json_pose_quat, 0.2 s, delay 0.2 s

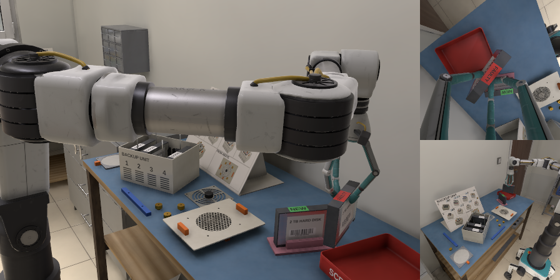R 624 -311 1016, -2 0 -100, -43 90 1, 17, tips 0 -24 198, -2 8 198, -9 8 196. Base. Camera -107 -834 1463, 54 77 -35, 82 -57 1
{"arm": {"position": [0.624, -0.311, 1.016], "rotation": [0.007, 0.223, -0.975, -0.004], "gripper": 0.017, "thumb": [0.000, -0.024, 0.198], "index": [-0.002, 0.008, 0.198], "middle": [-0.009, 0.008, 0.196]}, "base": [0.000, 0.000, 0.000]}

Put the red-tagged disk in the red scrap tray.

{"arm": {"position": [0.654, -0.372, 0.972], "rotation": [0.006, 0.216, -0.976, -0.001], "gripper": 0.051, "thumb": [0.000, 0.017, 0.181], "index": [-0.041, -0.024, 0.167], "middle": [0.028, -0.016, 0.173]}}
